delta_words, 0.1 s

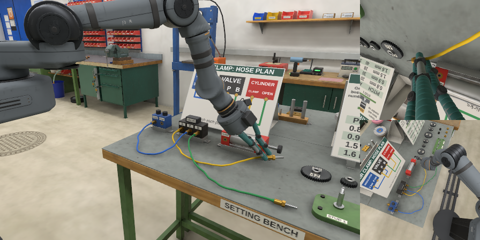R 280 376 716, 64 77 1, -77 64 -2, 11. Camera 1283, 0 34 94, 100 0 0

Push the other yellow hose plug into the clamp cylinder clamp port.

R left 53 up 7 away 24 tipaway 1 ccw 14 close 10
